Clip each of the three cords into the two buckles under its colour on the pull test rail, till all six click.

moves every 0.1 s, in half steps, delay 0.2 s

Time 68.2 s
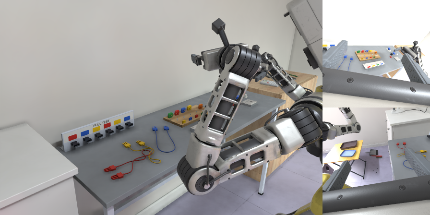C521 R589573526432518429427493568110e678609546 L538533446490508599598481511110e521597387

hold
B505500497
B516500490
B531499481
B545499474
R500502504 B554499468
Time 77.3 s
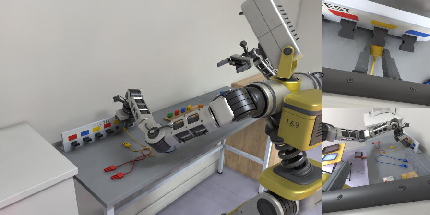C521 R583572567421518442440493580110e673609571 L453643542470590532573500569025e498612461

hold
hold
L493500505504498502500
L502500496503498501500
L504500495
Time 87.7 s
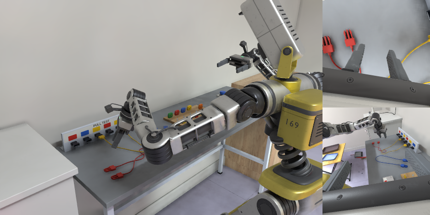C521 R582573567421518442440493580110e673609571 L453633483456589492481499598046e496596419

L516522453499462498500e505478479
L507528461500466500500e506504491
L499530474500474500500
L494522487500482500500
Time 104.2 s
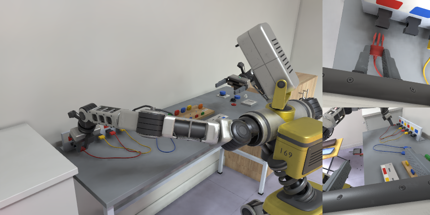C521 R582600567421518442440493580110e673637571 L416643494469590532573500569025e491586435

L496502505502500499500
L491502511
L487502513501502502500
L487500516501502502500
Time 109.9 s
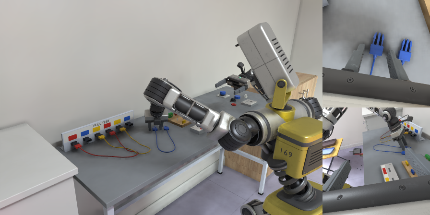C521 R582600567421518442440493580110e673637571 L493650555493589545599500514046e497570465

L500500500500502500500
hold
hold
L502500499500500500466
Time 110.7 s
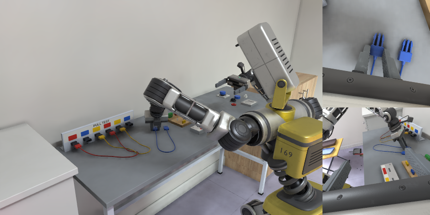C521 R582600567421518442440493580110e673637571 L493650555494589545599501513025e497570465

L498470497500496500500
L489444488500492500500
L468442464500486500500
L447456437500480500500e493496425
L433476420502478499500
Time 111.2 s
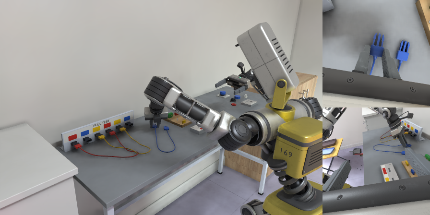C521 R582600567421518442440493580110e673637571 L491642553491589545598501517025e498567459

L428492416500478500500
L426500417500478500500
L424500416498478501500
L420500419498478501500
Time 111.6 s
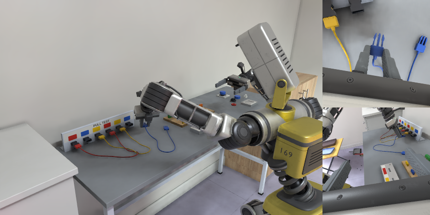C521 R582600567421518442440493580110e673637571 L477638536484588544594500533025e496570441

L417500424500478500500
L413500429500476500500
L409500434498476501500
L407500438498478501500e496530481
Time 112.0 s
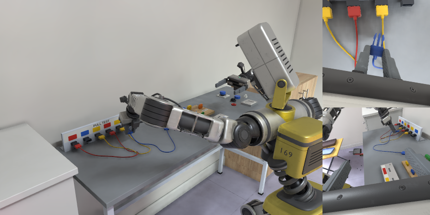C521 R582600567421518442440493580110e673637571 L459638518478588541587499549025e495578428

L406502441500478500500
L408510454500480500500
L416518473498482501500
L437524497498486501500
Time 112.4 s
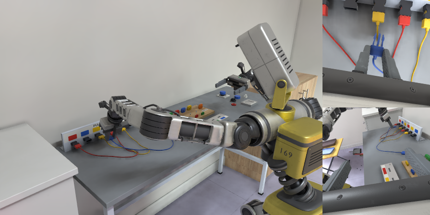C521 R582600567421518442440493580110e673637571 L436639504471589536577499564025e494583426

L461524514
L483516514501498502500
hold
hold
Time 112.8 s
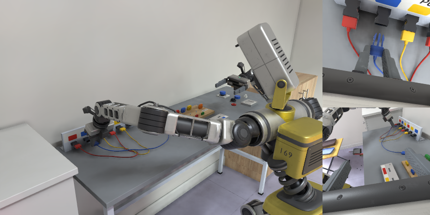C521 R582600567421518442440493580110e673637571 L427643505469589533573500569025e492582434

hold
L496500505
L490500510
L487500513
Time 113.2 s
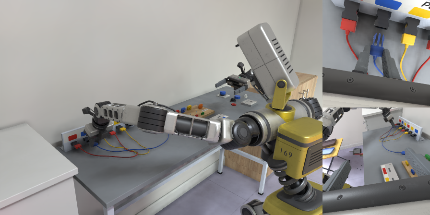C521 R582600567421518442440493580110e673637571 L426643505468589534573500569025e492582435

L486500515
L484498516
L482500517
L482498520
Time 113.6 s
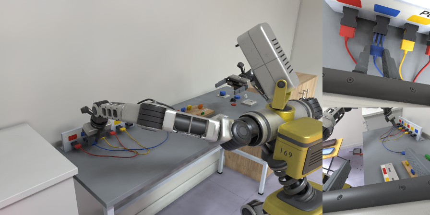C521 R582600567421518442440493580110e673637571 L424643508468589534573500569025e491581440

L480498521
L480500521503500505500
L476500526
L482500520506498505500
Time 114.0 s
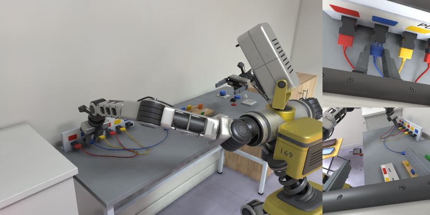C521 R582600567421518442440493580110e673637571 L421643510469589533573500568025e491582446

hold
hold
L495498506502500503500
L503498498501500502500
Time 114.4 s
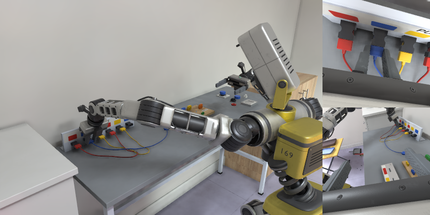C521 R583600567421518442440493580110e673637571 L420643511469589533573500569025e491582447

L505498497
hold
hold
L503498498500500500521
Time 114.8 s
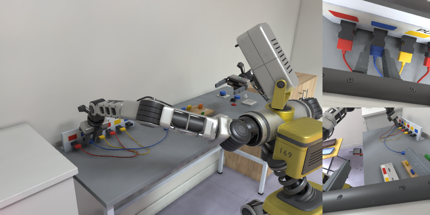C521 R582600567421518442440494580110e673637571 L420644511468589533573500569025e491582445

L502496499
L500494500
L498490501
L504476499
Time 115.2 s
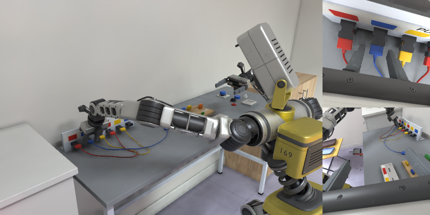C521 R582600567421518442440493580110e673637571 L420643511468589533573500569046e491581445

L513460501500502500500
L540456512499510498500
L567460524499516498500
L589474534500518500500e512480468
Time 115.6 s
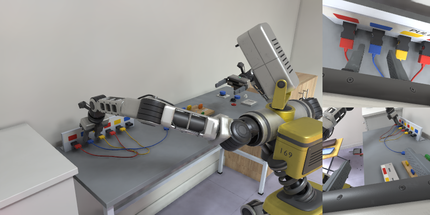C521 R582600567421518442440493580110e673637571 L423637512469589534574500568046e492578443

L600490541500518500500e509484474
R500500500 L604498545499518498500e509484484
L606500546501520497500
L606502546501520497500
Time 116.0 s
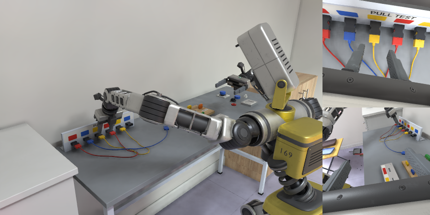C521 R582600567421518442440493580110e673637571 L442632520473589537582500557046e495574438

L605502547500520500500
L605502547500520500500
L605500544499520498500
L605500544499520498500
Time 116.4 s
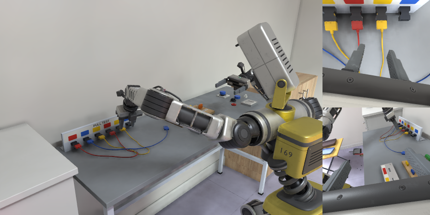C521 R582600567421518442440493580110e673637571 L468632531480589541591500542046e497569440

L605502547501520497500
L604504545501520497500
L603506544500520500500e515478548
L595514547500518500500e507494553
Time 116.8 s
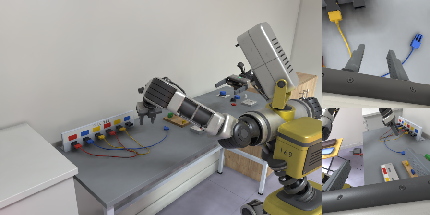C521 R582600567421518442440493580110e673637571 L491633541488589543596500529046e500562448

L579526545499516498500e493516553
L546534539500514500500e484530545
L518536526502510499500e487528531
L505522514
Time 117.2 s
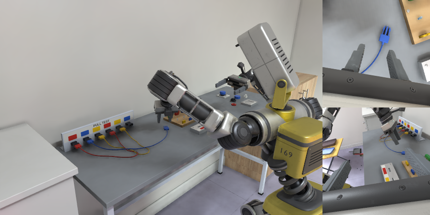C521 R582600567421518442440493580110e673637571 L508637549492590543598500517046e500564460

L501506504
hold
hold
L497514507500502500500
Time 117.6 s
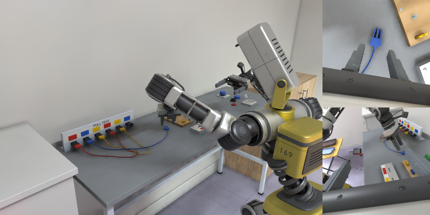C521 R582600567421518442440493580110e673637571 L509641552494589544599499515046e499565462

L496528515
L495536518498502501500
L495534518
L497526514
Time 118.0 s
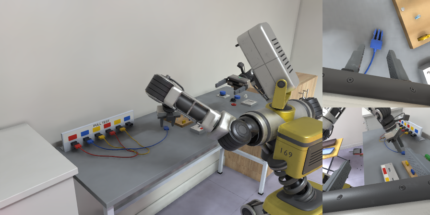C521 R582600567421518442440493580110e673637571 L508647555494590544599500513046e499567466

L497518509
L499510506
hold
hold
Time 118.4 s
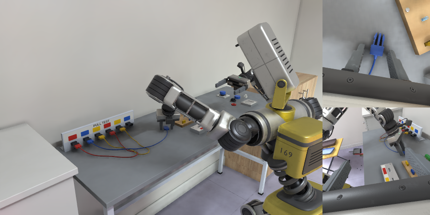C521 R582600567421518442440493580110e673637571 L508650557494590544599500513046e499569469

hold
L500498500501500502466
hold
hold
hold
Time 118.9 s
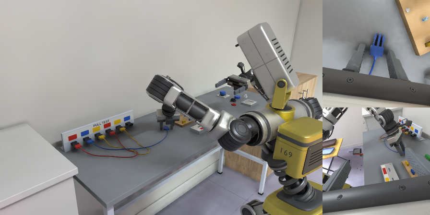C521 R582600567421518442440493580110e673637571 L508650557494589544599501513025e499568469

L499488498500498500500
L495462496500492500500
L479444490500482500500e498490472
L455446477500470500500e489502459
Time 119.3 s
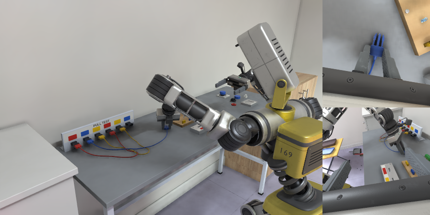C521 R582600567421518442440493580110e673637571 L507646557492589544599501516025e500567468

L434462467502464499500e488504455
L422478461500464500500e492500460
L417492460500462500500e494502466
L415502461500462500500
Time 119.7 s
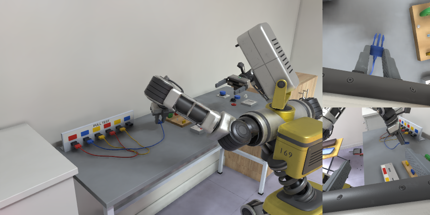C521 R582600567421518442440493580110e673637571 L494637550482589541592500539025e498567459

L416510470500464500500
L421516484498466501500
L438522498498474501500
L459526511501484502500
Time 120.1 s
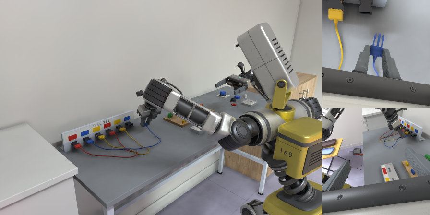C521 R582600567421518442440493580110e673637571 L476639544472589535578500563025e497568456

L477520516
hold
L499500503500500500500
hold
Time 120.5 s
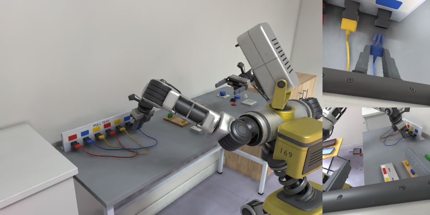C521 R582600567421518442440493580110e673637571 L470643546469589533573500568025e496570460

hold
L495500503
L491500508499500498500
L487500513
L486500515
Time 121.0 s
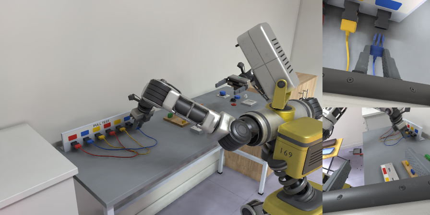C521 R582600567421518442440493580110e673637571 L469643546469589533573500568025e496570461

L484500516
L485500517
L484500518
L482502520501500502500
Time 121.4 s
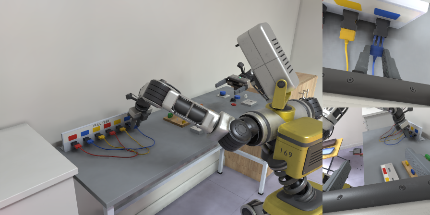C521 R582600567421518442440493580110e673637571 L466643550470590532573500568025e497572465

L480502521504500502500
L477502523505500504500
L482502517505500504500
L484500516
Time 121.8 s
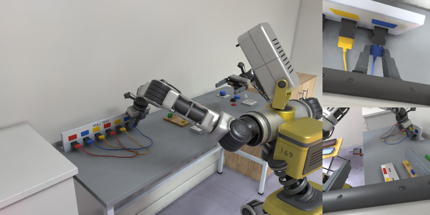C521 R582600567421518442440493580110e673637571 L464643552470590532573500569025e497573468

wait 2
L493500505504500502500
L502500496503500501500
L504500495
hold
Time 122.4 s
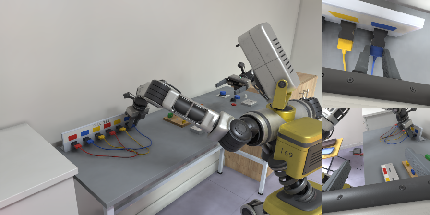C521 R582600567421518442440493580110e673637571 L464643552470590532573500569025e497572468

hold
L502500499499500498535
hold
L500494500500500500500
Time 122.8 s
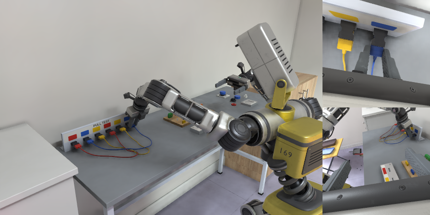C521 R582600567421518442440494580110e673637571 L464643552469589533573500569027e497572468

L500490500
L500476500e499498491
L502458496
L513440484
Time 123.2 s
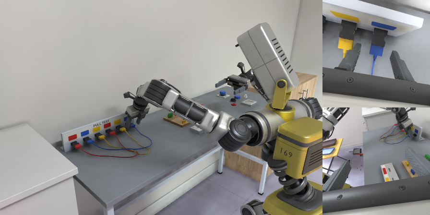C521 R582600567421518442440493580110e673637571 L464642552469590532573500569060e497572467

L530432470
L548436450
L558446436
L561454434e507484425
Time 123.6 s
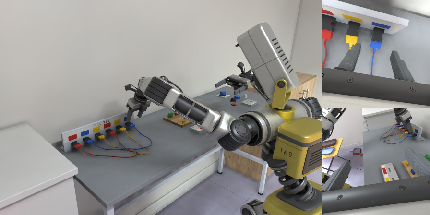C521 R582600567421518442440493580110e673637571 L469629547469589533573500569060e498565457

L559464438
L547474451
L532482466
L516492482
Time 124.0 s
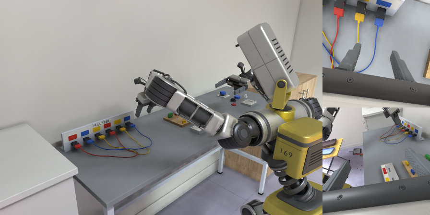C521 R582600567421518442440493580110e673637571 L482619534469589533573500569060e500563443

L505498494
hold
hold
L500500500
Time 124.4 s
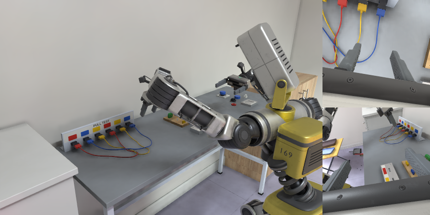C521 R582600567421518442440493580110e673637571 L485617530469589533573500569060e501563441

hold
hold
hold
hold
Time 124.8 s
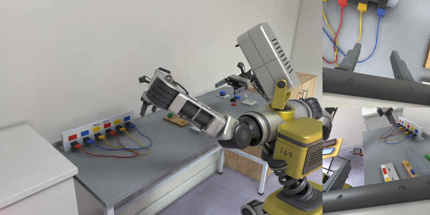C521 R582600567421518442440493580110e673637571 L485617530469590532573500569060e501563441

hold
hold
hold
hold
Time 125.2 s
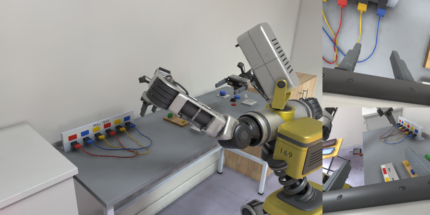C521 R582600567421518442440493580110e673637571 L485617530469590532573500569060e501563441

done
